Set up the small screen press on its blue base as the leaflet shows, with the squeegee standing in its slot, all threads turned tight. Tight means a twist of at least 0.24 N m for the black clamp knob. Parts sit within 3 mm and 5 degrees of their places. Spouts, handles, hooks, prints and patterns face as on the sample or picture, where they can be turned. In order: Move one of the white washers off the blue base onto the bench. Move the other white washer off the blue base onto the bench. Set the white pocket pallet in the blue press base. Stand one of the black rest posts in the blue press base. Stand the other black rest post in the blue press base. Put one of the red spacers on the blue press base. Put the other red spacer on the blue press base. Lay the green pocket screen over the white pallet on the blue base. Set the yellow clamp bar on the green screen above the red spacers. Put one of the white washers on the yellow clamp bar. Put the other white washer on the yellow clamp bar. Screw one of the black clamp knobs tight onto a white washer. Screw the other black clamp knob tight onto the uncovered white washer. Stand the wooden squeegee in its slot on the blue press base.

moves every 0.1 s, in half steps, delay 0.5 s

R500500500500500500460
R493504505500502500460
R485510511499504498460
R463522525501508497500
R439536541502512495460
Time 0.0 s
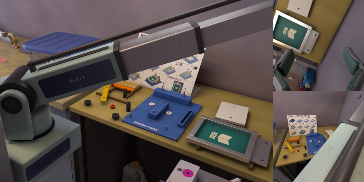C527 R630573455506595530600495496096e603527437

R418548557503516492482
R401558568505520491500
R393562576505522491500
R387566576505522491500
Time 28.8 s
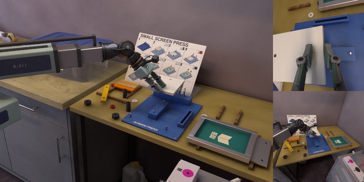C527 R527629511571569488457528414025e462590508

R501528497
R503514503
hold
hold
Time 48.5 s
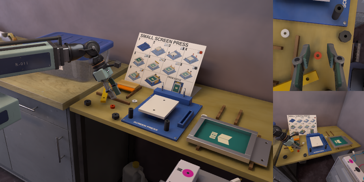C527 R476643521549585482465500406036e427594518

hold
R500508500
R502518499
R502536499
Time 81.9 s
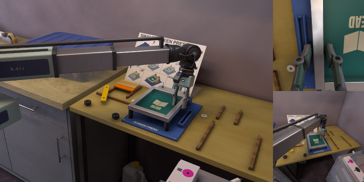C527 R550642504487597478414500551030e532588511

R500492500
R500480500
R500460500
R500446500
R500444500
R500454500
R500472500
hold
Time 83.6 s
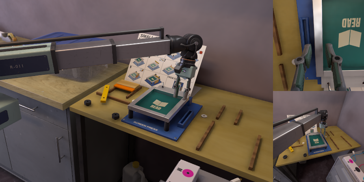C527 R550632504487597478414500551030e532579511

B499540500
B499523501
hold
hold
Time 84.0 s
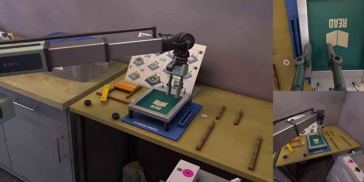C527 R537632511487597478414500551030e520579518

hold
hold
hold
hold
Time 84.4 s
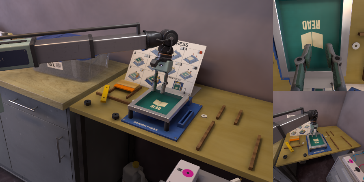C527 R527632517488597478414501550030e510579524

hold
R488500507500498500508
R474502515498494501500
R444502532498490501500
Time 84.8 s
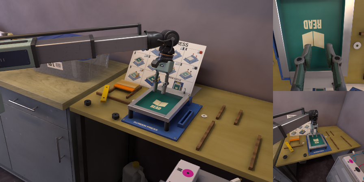C527 R528632516487597478414500550030e511579523

R418502548496484500500
R394504562496480500500
R378504571496476500500
R372506576494474500500
R368506578494472500500
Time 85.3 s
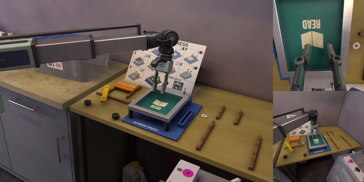C527 R526632518488597477413500549034e507579525

R368508578494470500500
R368510578494470500500
R368514578494470502500
R370520577493470503500
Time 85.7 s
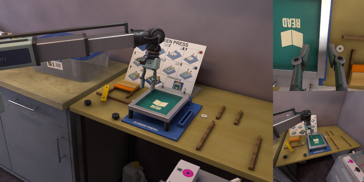C527 R510633527490596474408502539038e488580536

R376528572493470505500
R388532565493472505500
R413530550493478505500
R438524537495484504500
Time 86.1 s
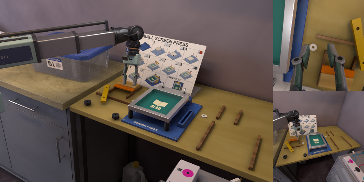C527 R489634540495595469403503524038e466582548

R464514522
hold
hold
hold
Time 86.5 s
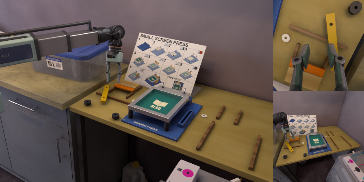C527 R470638551499594465400502508038e448587558

hold
R500510500
R500520500
R500536500498500501500
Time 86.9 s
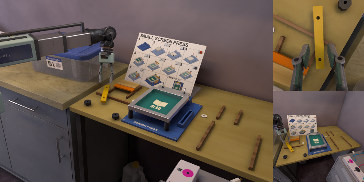C527 R464640554500593463400501503038e443588561

R502550499
R502552499
R502548499
R500538500
R500530500
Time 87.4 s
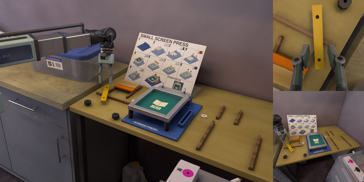C527 R463643554499593463400500503038e443590561

hold
R500510500
R500504500
R500502500500500500462
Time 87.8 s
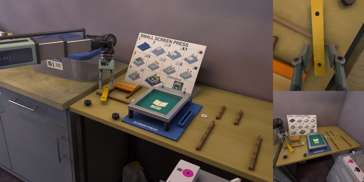C527 R464650554499593462400500503038e444597561

hold
hold
hold
hold
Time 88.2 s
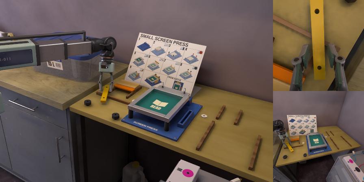C527 R464653554499593462400500503038e444599561

hold
R500486500
R504470498500498500500
R524448496500490500500
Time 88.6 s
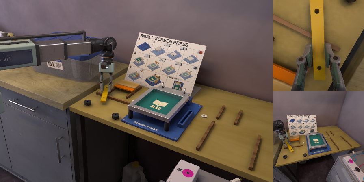C527 R464653554499593462400500503024e444599561

R553432493500478500500
R589426490500466500500
R617428489500456500500
R635440486500448500500
R646452486500444500500
R650466484499442498500
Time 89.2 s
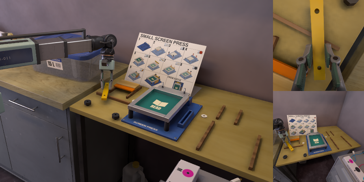C527 R467647554501593463400500498024e446594561

R654474485499442498500
R654484485499440498500
R654488485499440498500
R654490485499440498500
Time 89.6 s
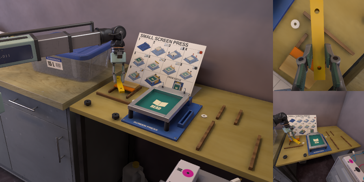C527 R486637552509593464404499473024e459585559

R652490485499440498500
R646490486500444500500
R633492487500448500500
R606492490500460500500
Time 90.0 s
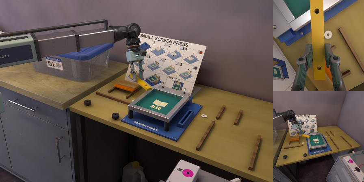C527 R510634550520593469417500444024e476582556

R576494494499470498500
R543496495
R521498498
hold
